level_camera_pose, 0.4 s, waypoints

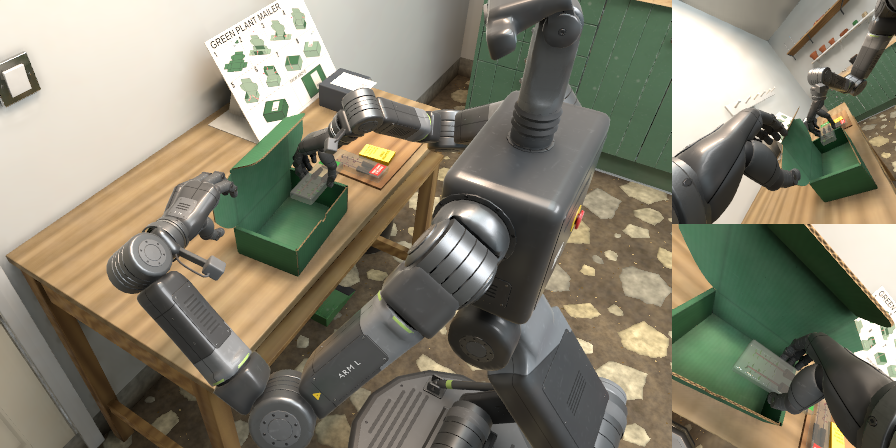R -47 810 1009, 1 100 0, -89 1 46, 51, tips 15 12 124, 21 79 125, 4 79 126, -13 78 122, -28 75 109. L -197 669 739, 22 74 63, -24 67 -70, 56, tips 15 -11 124, 21 -82 125, 4 -82 125, -13 -83 122, -28 -85 109. Base. Camera 1767, 0 69 73, 100 0 0
R488703502501600500411501546051t500500500i500500500m500500500r500500500l500500500 L451667435522574563476567430056t500500500i500500500m500500500r500500500l500500500 B500500500

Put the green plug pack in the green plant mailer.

R476713487500600500411500546036t500508499i500496500m500497499r500498500 Li500500501
